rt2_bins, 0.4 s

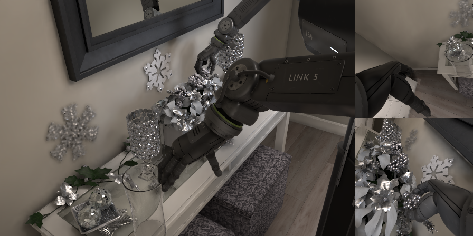R 284 -549 981, 0 0 -100, 100 9 0, 27, tips 13 20 104, 20 59 105, 5 61 105, -8 33 50, -18 33 45. L 479 240 1131, 0 0 -100, -100 0 0, 81, tips 13 10 103, 18 -89 104, 3 -90 105, -11 -90 102, -24 -88 86. Camera 545 681 1525, -9 -85 -52, -99 13 -5

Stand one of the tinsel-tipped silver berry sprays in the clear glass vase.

0 125 125 139 129 126 128 219 128 128 128 128 128 128 128 128 128 128 129 127 128 129 127 128 128 128 128 128 128 0 128 128 128 128 128 128 128 128 128 128 128 128 128 128 128
